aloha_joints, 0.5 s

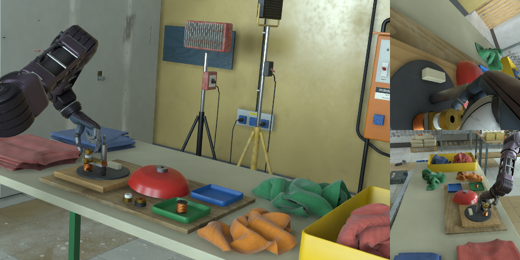R joints 119 -10 -135 83 104 -81 118, 503 5 105, -18 -18 -97, 70 -71 0, 18, tips 13 18 104, 12 61 105, 6 37 62, -8 34 55, -18 33 50. Torso joints 567. Base. Camera -644 -1062 505, 84 51 -20, 53 -84 7
[2.073, -0.167, -2.358, 1.450, 1.816, -1.409, 2.051, 0.23, 0.013, 0.018, 0.104, 0.012, 0.061, 0.105, 0.006, 0.037, 0.062, -0.008, 0.034, 0.055, -0.018, 0.033, 0.050, 0.567, 0.000, 0.000, 0.000]

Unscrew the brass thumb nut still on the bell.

[2.073, -0.169, -2.359, 1.451, 1.815, -1.408, 2.045, 0.15, 0.013, 0.021, 0.104, 0.012, 0.056, 0.105, 0.006, 0.037, 0.062, -0.008, 0.034, 0.055, -0.018, 0.033, 0.050, 0.567, 0.000, 0.000, 0.000]
